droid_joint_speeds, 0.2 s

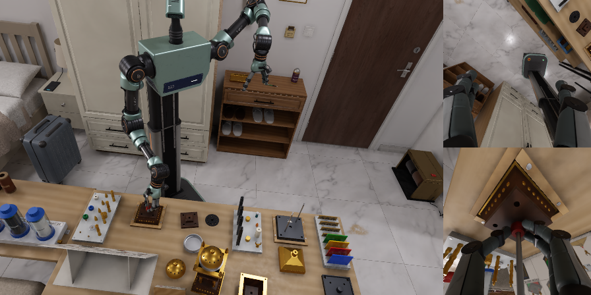R joints -8 6 88 -14 -79 -2, 372 -355 71, 3 -34 -94, 100 9 0, 18, tips 0 -18 145, 12 16 146, -12 18 147. L joints 14 125 138 -55 76 -51, 314 327 581, 0 0 -100, 0 -100 0, 126, tips 0 75 145, 12 -74 147, -12 -74 147. Torso joints 942. Base. Camera 1280 -697 1377, -56 49 -67, 59 80 9

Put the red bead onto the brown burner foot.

[0.01, 0.01, -0.04, 0.01, 0.02, 0.00, 0.98, 0.000, 0.000, 0.000, 0.000, 0.000, 0.000, 0.000, 0.000, 0.000, -0.01, 0.03, 0.00, 0.02, -0.03, -0.01, 0.00, 0.000, 0.000, 0.000, 0.000, 0.000, 0.000, 0.000, 0.000, 0.000, 0.000, 0.000, 0.000, 0.00]
